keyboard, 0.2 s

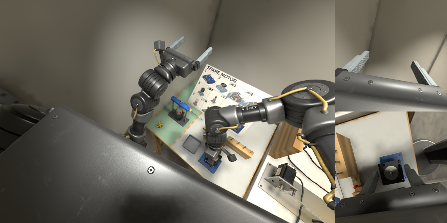R 245 665 142, 25 94 -23, -67 0 -74, 66. L 96 250 434, 68 -20 70, 71 -7 -70, 110. Base. Camera 772, 0 85 53, 100 0 0

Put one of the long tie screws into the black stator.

R> r15
